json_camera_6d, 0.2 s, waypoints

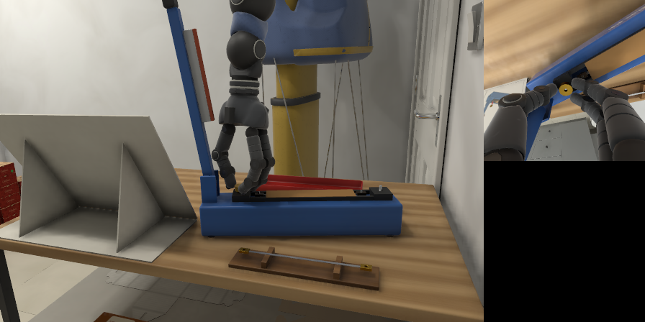R -4 42 778, -5 98 17, 77 15 -62, 25, tips 0 -24 177, 15 23 178, -15 23 178. Base. Camera 356, -4 -96 -27
{"arm": {"position": [-0.004, 0.042, 0.778], "rotation": [0.637, -0.102, 0.764, 0.769, 0.145, -0.622], "gripper": 0.025, "thumb": [0.000, -0.024, 0.177], "index": [0.015, 0.023, 0.178], "middle": [-0.015, 0.023, 0.178]}, "base": [0.000, 0.000, 0.000]}

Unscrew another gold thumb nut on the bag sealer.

{"arm": {"position": [-0.004, 0.042, 0.778], "rotation": [0.838, -0.051, 0.543, 0.542, 0.201, -0.816], "gripper": 0.025, "thumb": [0.000, -0.024, 0.177], "index": [0.015, 0.023, 0.178], "middle": [-0.015, 0.023, 0.178]}, "base": [0.000, 0.000, 0.000]}
